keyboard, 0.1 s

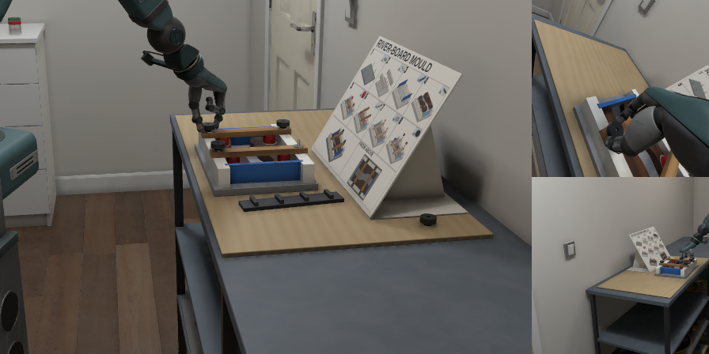R -118 441 1581, 0 100 0, 75 0 66, 14, tips 16 26 124, 15 66 125, 7 44 63. Base. Camera 1405, 1 34 94, 100 -2 0

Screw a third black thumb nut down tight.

> thumb 0 -8 1 index 0 7 1 middle 0 0 2
